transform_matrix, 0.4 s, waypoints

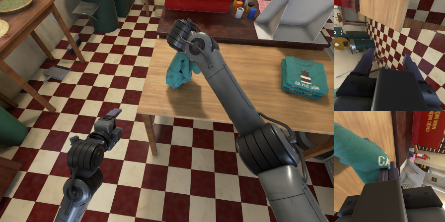R 812 -5 1041, 78 -16 -60, 61 4 79, 7. L 488 235 906, 82 1 -57, -57 -1 -82, 70. Base. Head 8 58. Camera 228 10 1435, 53 7 -85, 14 -99 0
right matrix: 0.097 0.615 0.783 0.812 0.987 0.043 -0.155 -0.005 -0.129 0.788 -0.602 1.041; gripper: 0.007
left matrix: 0.011 -0.573 0.820 0.488 -1.000 -0.006 0.010 0.235 -0.001 -0.820 -0.573 0.906; gripper: 0.070
base: 0.000 0.000 0.000
head: 0.139 1.011

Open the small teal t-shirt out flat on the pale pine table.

right matrix: 0.097 0.614 0.783 0.816 0.987 0.043 -0.156 -0.005 -0.129 0.788 -0.602 1.059; gripper: 0.006
head: 0.137 1.011
